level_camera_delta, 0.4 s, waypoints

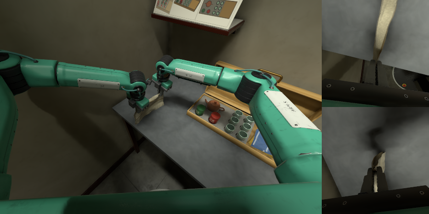R -5 515 564, -12 99 11, 74 16 -65, 8. L -123 515 427, -13 99 10, 75 16 -64, 2. Base. Head -3 49. Camera 623, 0 75 66, 100 0 0

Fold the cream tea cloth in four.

R523525481511500513497 L522526481511500514501 B500500500
